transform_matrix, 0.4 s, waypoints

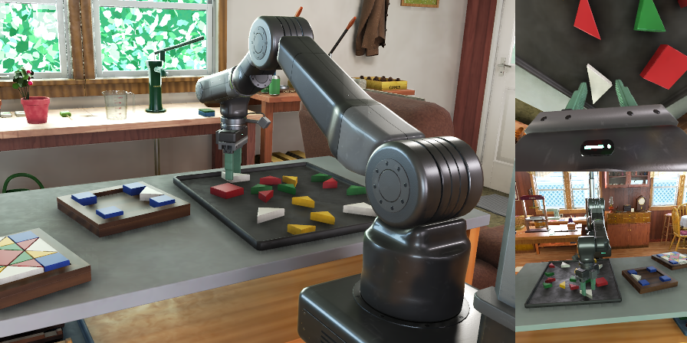R 799 -77 893, 0 0 -100, -71 71 0, 53. Base. Camera -445 547 1278, 84 -47 -26, -48 -87 2
matrix: -0.705 -0.709 -0.001 0.799 -0.709 0.705 -0.002 -0.077 0.002 0.000 -1.000 0.893; gripper: 0.053
base: 0.000 0.000 0.000

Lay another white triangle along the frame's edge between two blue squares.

matrix: -0.706 -0.709 -0.004 0.798 -0.709 0.706 -0.001 -0.077 0.003 0.002 -1.000 0.892; gripper: 0.035
base: -0.001 0.000 0.000
